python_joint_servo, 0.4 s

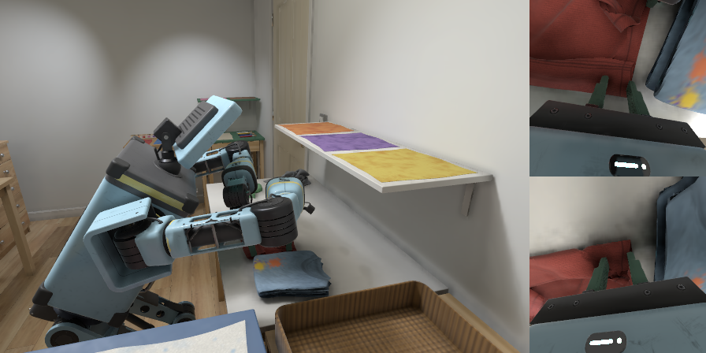R joints 138 22 -102 98 -82 81 79, 522 -68 28, 6 0 -100, -8 -100 0, 34. L joints 139 2 -98 111 87 -82 105, 398 -64 26, 23 -1 -97, -7 -100 0, 34. Torso joints 274. Base. Camera 234 -948 598, 22 92 -33, 97 -24 -1
right.servo_j([2.415, 0.390, -1.785, 1.717, -1.432, 1.407, 1.373])
right.gripper.move(0.034)
left.servo_j([2.418, 0.042, -1.703, 1.943, 1.522, -1.434, 1.835])
left.gripper.move(0.034)
torso.move(0.274)
base.move(0.000, 0.000, 0.000)

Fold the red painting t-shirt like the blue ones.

right.servo_j([2.415, 0.386, -1.810, 1.718, -1.434, 1.381, 1.376])
left.servo_j([2.407, 0.040, -1.715, 1.943, 1.507, -1.426, 1.839])
left.gripper.move(0.031)
torso.move(0.275)
